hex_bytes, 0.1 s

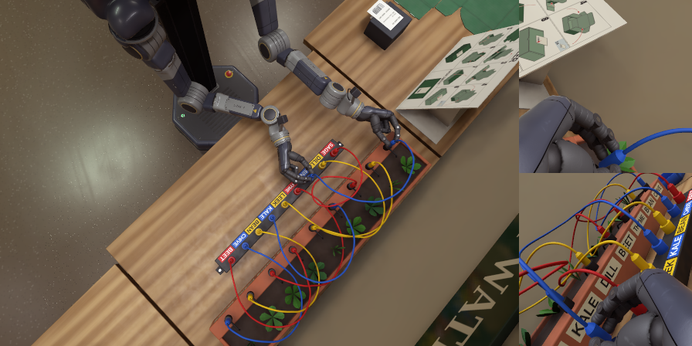R 180 1002 198, 86 10 -50, -50 -1 -86, 9, tips 15 33 124, 24 57 125, 7 57 125, -10 43 56, -22 42 51. L 436 944 301, 37 11 -92, -93 2 -37, 9, tips 14 -34 124, 24 -58 125, 6 -57 125, -10 -42 56, -22 -42 51. Base. Camera 1932, 2 98 20, 100 -2 0

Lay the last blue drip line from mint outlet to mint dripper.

7F4804800800800800FFF800800800800800800800800800800800800800800800800800800800800800FFF800800800800800800800800800800800800800800800800800800
